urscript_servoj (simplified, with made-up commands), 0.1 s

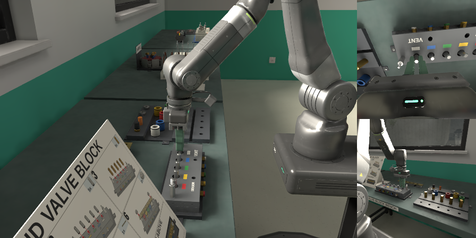R joints -22 35 98 0 47 23, 488 105 888, 0 0 -100, 1 100 0, 11. Torso joints 433. Base. Camera 413 902 1316, 9 -91 -40, -100 -9 -1
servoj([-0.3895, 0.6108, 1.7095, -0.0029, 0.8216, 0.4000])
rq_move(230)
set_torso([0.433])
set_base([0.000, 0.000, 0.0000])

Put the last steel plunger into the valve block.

servoj([-0.3898, 0.6217, 1.7158, -0.0021, 0.8036, 0.3999])
rq_move(255)
set_base([0.000, 0.000, 0.0002])
